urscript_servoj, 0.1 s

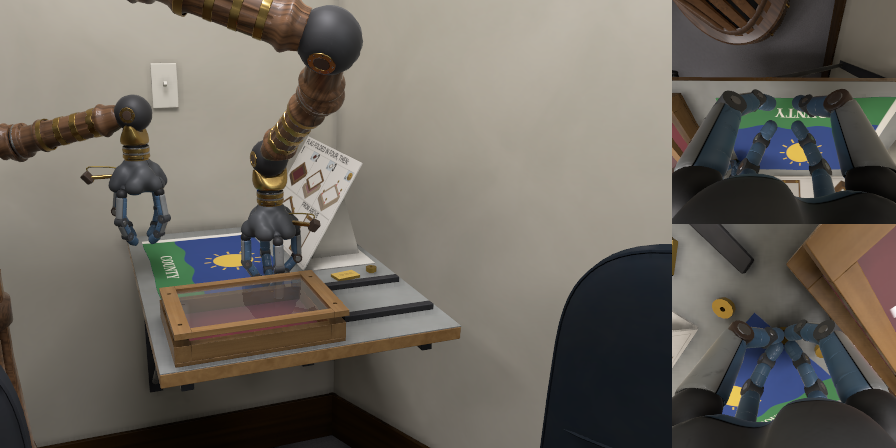R joints 79 76 -134 108 57 -56 -81, 452 -448 26, 0 -1 -100, -59 80 0, 8, tips 0 -14 175, 16 -2 176, 1 14 175, -15 0 176. L joints 15 32 -85 104 32 -105 -20, 428 -134 110, 0 0 -100, 14 99 0, 39, tips 0 30 179, 29 0 179, 0 -29 179, -30 0 179. Torso joints 504. Base. Camera -886 -980 587, 92 26 -29, 28 -96 1
servoj([1.3709, 1.3204, -2.3422, 1.8806, 0.9953, -0.9697, -1.4100]) # right
rq_move(244) # right
set_thumb([0.000, -0.014, 0.175]) # right
set_index([0.016, -0.002, 0.176]) # right
set_middle([0.001, 0.014, 0.175]) # right
set_ring([-0.015, 0.000, 0.176]) # right
servoj([0.2644, 0.5515, -1.4840, 1.8188, 0.5672, -1.8239, -0.3483]) # left
rq_move(204) # left
set_thumb([0.000, 0.030, 0.179]) # left
set_index([0.029, 0.000, 0.179]) # left
set_middle([0.000, -0.029, 0.179]) # left
set_ring([-0.030, 0.000, 0.179]) # left
set_torso([0.504])
set_base([0.000, 0.000, 0.0000])

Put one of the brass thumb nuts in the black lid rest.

servoj([1.3769, 1.3375, -2.3331, 1.9053, 1.0052, -0.9793, -1.4065]) # right
rq_move(255) # right
set_thumb([0.000, 0.001, 0.166]) # right
set_index([-0.009, 0.000, 0.159]) # right
set_middle([0.000, -0.009, 0.159]) # right
set_ring([0.009, 0.000, 0.159]) # right
servoj([0.2663, 0.5511, -1.4852, 1.8216, 0.5666, -1.8252, -0.3478]) # left
rq_move(203) # left
set_index([0.030, 0.000, 0.179]) # left
set_base([0.000, 0.000, -0.0003])
